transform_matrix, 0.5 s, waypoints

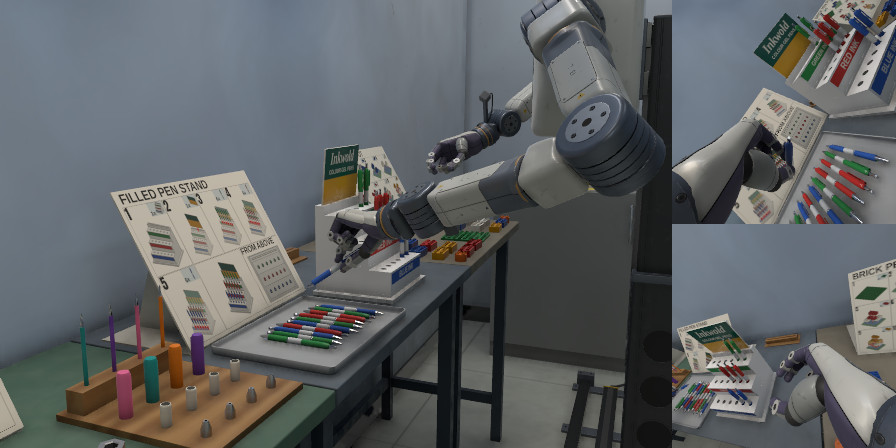R 389 -250 1072, 5 82 -57, 99 -11 -8, 30, tips 15 24 124, 24 69 126, 7 69 125, -10 40 66, -22 39 60. L 419 299 946, 56 -1 -83, -70 53 -48, 0, tips 15 -37 124, 16 -59 125, 6 -44 70, -10 -41 62, -21 -40 56. Base. Camera -65 1373 1221, 41 -89 -17, -91 -42 -1
right matrix: 0.127 0.991 0.047 0.389 0.558 -0.110 0.823 -0.250 0.820 -0.078 -0.566 1.072; gripper: 0.030; thumb: 0.015 0.024 0.124; index: 0.024 0.069 0.126; middle: 0.007 0.069 0.125; ring: -0.010 0.040 0.066; little: -0.022 0.039 0.060
left matrix: -0.445 -0.696 0.564 0.419 -0.847 0.531 -0.013 0.299 -0.291 -0.483 -0.826 0.946; gripper: 0.000; thumb: 0.015 -0.037 0.124; index: 0.016 -0.059 0.125; middle: 0.006 -0.044 0.070; ring: -0.010 -0.041 0.062; little: -0.021 -0.040 0.056
base: 0.000 0.000 0.000

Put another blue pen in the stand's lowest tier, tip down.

right matrix: 0.127 0.991 0.047 0.390 0.558 -0.110 0.823 -0.250 0.820 -0.078 -0.566 1.072; gripper: 0.031; thumb: 0.015 0.023 0.125; little: -0.021 0.039 0.060
left matrix: 0.028 -0.911 0.412 0.408 -0.968 -0.127 -0.215 0.165 0.248 -0.393 -0.886 0.985; thumb: 0.016 -0.040 0.124; index: 0.017 -0.056 0.124
